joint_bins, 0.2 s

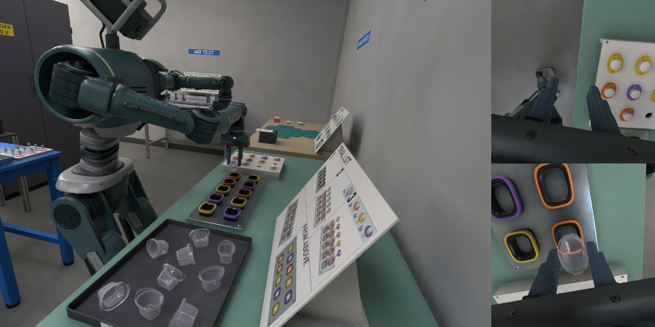R joints 72 -15 -82 65 -112 95 -1, 410 158 81, 0 -1 -100, -98 19 0, 34. L joints 94 95 -90 116 -89 94 -89, 330 449 172, 0 1 -100, 94 -35 -1, 38. Torso joints 439. Base. Camera 468 -856 414, -1 95 -31, 100 3 7

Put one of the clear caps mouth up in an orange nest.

128 127 127 127 128 129 129 75 128 128 128 128 128 128 128 89 128 128 128 128
